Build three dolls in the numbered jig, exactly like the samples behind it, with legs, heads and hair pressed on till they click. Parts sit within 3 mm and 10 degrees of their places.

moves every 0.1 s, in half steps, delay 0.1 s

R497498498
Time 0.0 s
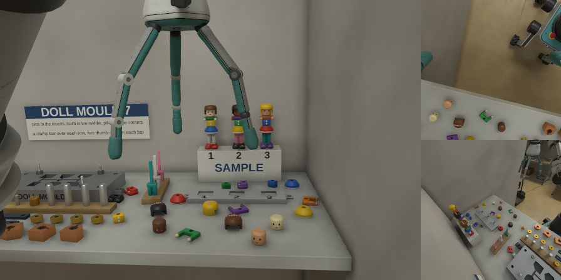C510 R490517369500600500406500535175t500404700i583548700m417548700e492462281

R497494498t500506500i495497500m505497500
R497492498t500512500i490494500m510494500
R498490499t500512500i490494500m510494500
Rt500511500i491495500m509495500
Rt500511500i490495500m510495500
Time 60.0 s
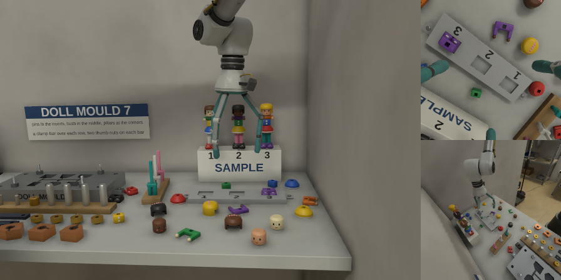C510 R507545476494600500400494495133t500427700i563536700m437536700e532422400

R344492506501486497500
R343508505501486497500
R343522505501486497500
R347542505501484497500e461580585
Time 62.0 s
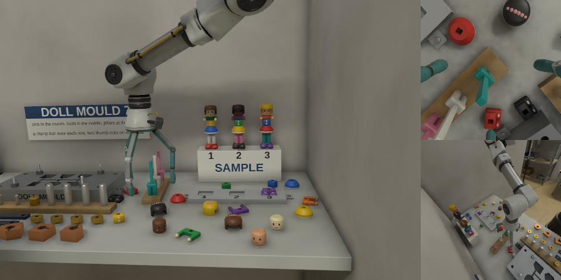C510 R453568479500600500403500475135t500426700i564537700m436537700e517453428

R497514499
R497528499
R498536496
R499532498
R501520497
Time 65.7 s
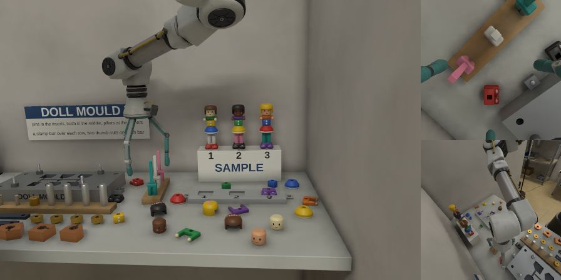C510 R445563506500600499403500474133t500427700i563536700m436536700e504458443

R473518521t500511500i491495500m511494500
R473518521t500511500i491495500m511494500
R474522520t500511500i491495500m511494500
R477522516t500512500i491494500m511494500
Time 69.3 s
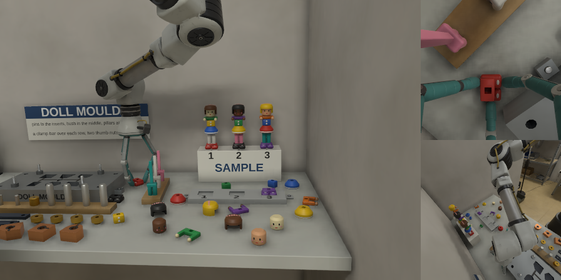C510 R438577512500600500403500474034t500476699i520512699m480512699e493467448

Rt500501500i498498500m502499500
Rt500505499i493495498m507496498
Rt500505498
Rt500507498i492495497m508495497
Rm507496498
hold
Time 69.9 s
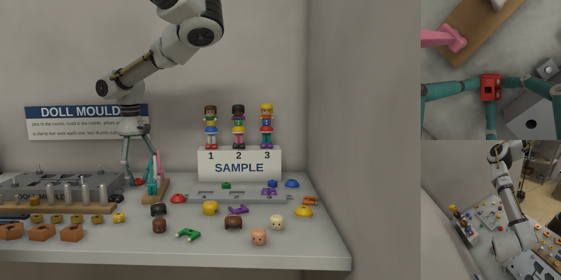C510 R438577512500600500403500475031t500478699i519512699m482510699e493467448

hold
R499468498i492494498
R499436498e520468503
R501390497500494500500
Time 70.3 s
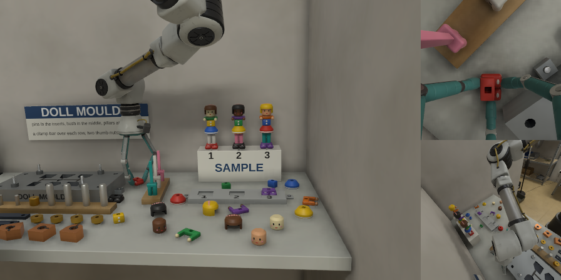C510 R438573512500600500403500474031t500478699i519512699m482511699e495465448

R507362492500484500500
R531352477500462500500
R561364457500440500500
R599406435499424498500
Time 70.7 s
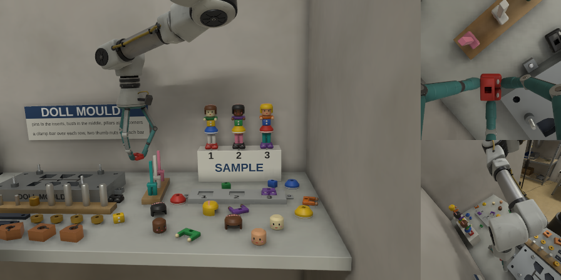C510 R443551510500600501409500458031t500478699i519512700m482511699e504453445

R624452418497418499500
R638500411497426499500
R638532411498440501500
R635558413500462500500
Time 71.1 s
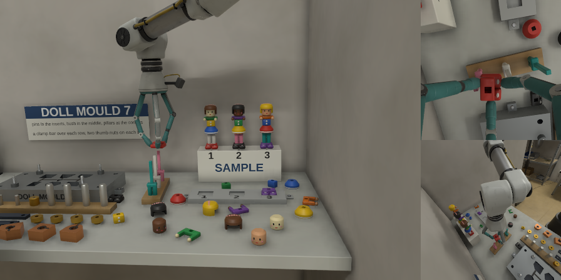C510 R465547496500600500435500424031t500478699i519512700m482511699e519443429

R631572417500482500500
R622584422
R608590431
R578584446
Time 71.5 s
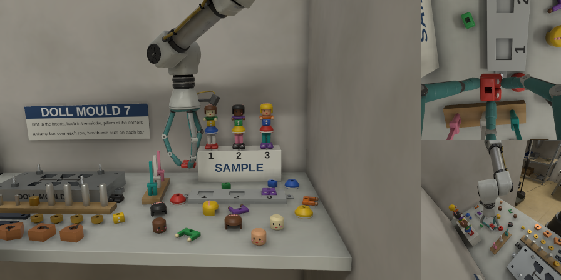C510 R484559484500600500442500419031t500478699i519512700m482511699e525439419

R551570465
R524544481
hold
hold
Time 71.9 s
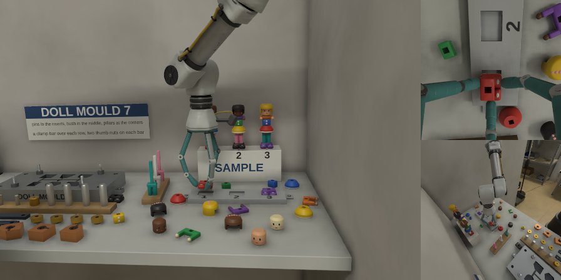C510 R493570479500600500442500419031t500478699i519512700m482511699e526439415

R498498496
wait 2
R496506497499498498500
R494512496
R494516496
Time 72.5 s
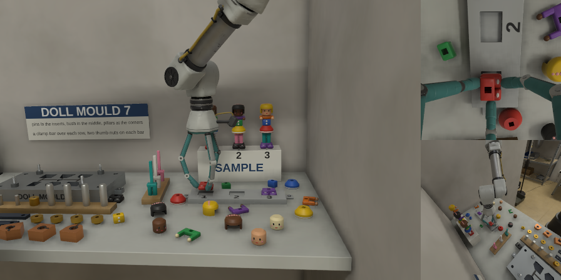C510 R493571479500600500442500419031t500478699i519512700m482511699e526440416

R495512498
R499508498
R499504498t500505499i494495498m505497499
R499502498t500502500i498498500m502499500
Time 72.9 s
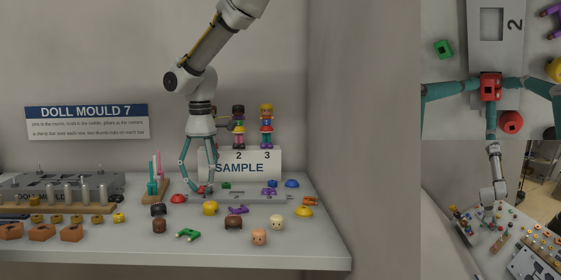C510 R492573479501600499442500418031t500478699i519512700m482511699e526441417

Rt500499500i501500500m499500500
Rt500499500i501501500m499501500
Rt500498500i502501500m498501500
R498498496t500498500i502501500m498501500
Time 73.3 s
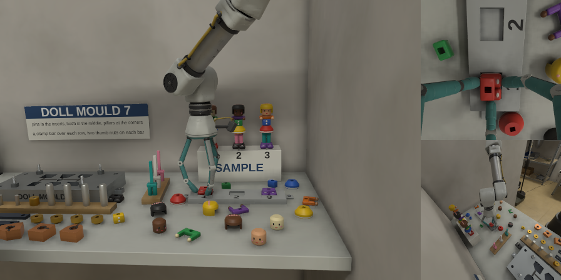C510 R492574479501600499442500418034t500476700i521512700m481511699e525442417

Rt500495500i505503500m494503500
Rt500497500i505503500m493504500
Rt500498500i505502500m494504500
Rm496502500
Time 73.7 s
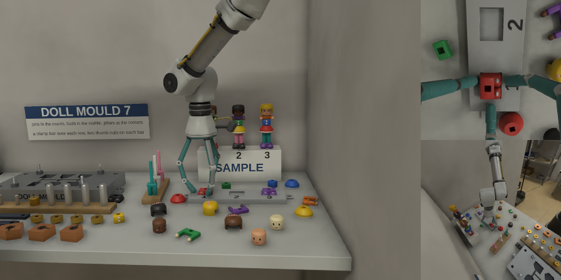C510 R492574479501600499442500418046t500472700i526515700m475515699e525441417

hold
hold
R496470497499506498500t500496500i503502499m496502500
R489438497498514496500t500491500i509505499m491505500
R472398494495528496500t500486500i511507500m489507500
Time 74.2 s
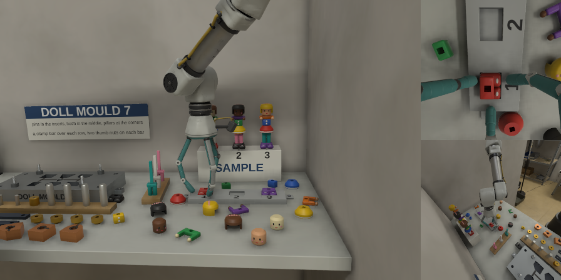C510 R492572479501600499441500419052t500469700i528516699m471517699e526440416

R448376486493540495500t500484500i513508500m488507500
R414374481490552494500t500483500i513508500m487507500
R385388474486560491500t500485500i513507500m488507500
R360418469485566488500e477520552
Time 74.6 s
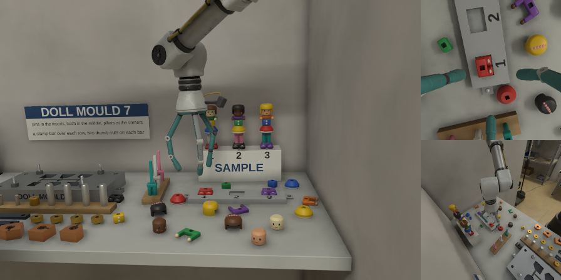C510 R483553476503600495424499435091t500448700i545526699m455526699e527436415

R345450465486570485500
R337488463486572482500i501501500
R339522462488572481500
R356560466491568482500
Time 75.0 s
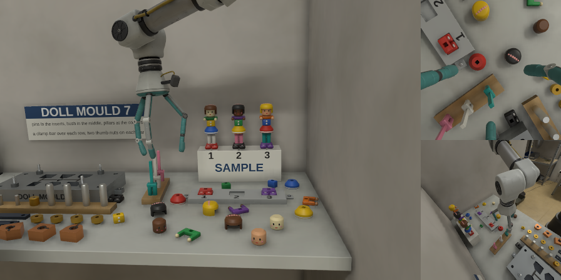C510 R458545470508599485405503470104t500442700i551529699m450529699e518445430

R380586472492560484500
R419592479494548488500
R452580486495532491500e454552528
R480552492499518494500e476524515
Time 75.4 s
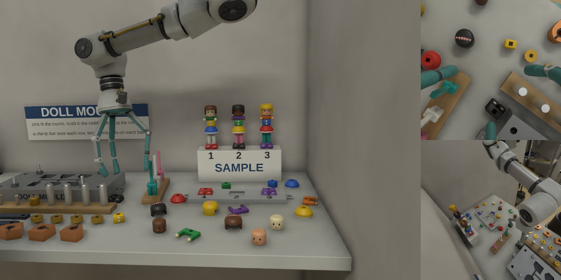C510 R439559466511597477401512503104t500442700i551530699m450529699e506459440

Re493508504
hold
hold
hold
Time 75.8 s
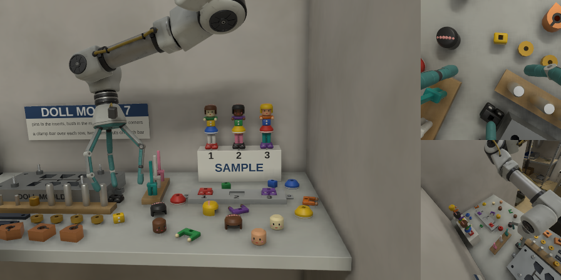C510 R438564465511596476401514508104t500442700i551530699m450529699e504461441

R499514498501500502500
R500530500
R501540497
R499534498
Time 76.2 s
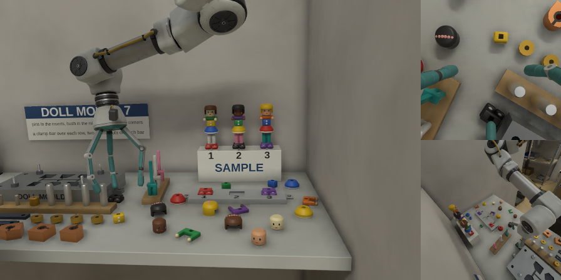C510 R438566465511596476401513508104t500442700i551530699m450529699e504461441

R499522498
R501512497
R510504493
R522500486
